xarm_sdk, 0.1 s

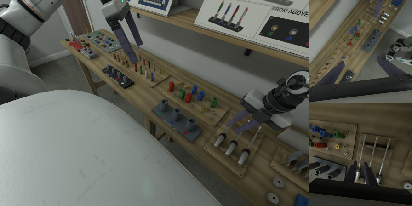R 549 79 887, -3 26 -97, 10 -96 -26, 27. L 399 483 1098, 25 -24 -94, -70 -72 0, 128. Base. Head 49 47. Camera 122 60 1344, 44 51 -74, 76 -65 0
right.set_servo_cartesian([549.4, 79.1, 887.4, -165.0, 0.2, 5.9])
right.set_gripper_position(176)
left.set_servo_cartesian([399.0, 482.8, 1097.7, -179.8, -20.2, -44.3])
left.set_gripper_position(850)
base.move(0.0, 0.0, 0.0)
head.move(49.1, 47.3)

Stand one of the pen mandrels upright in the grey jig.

right.set_servo_cartesian([551.4, 79.9, 884.3, -165.0, 0.2, 3.9])
left.set_servo_cartesian([399.0, 482.7, 1097.7, -179.8, -20.2, -44.3])
